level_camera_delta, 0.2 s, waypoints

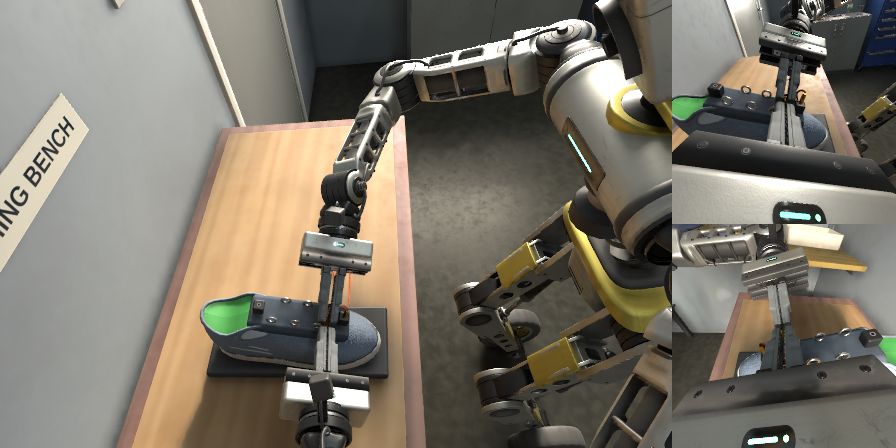R -90 595 291, -16 33 -93, -95 -32 5, 6. L -93 597 255, -3 25 97, 94 33 -6, 2. Base. Camera 740, -10 78 61, 99 13 0

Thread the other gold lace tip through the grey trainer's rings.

R499500500500500500495 L500500500500500500499 B500500500
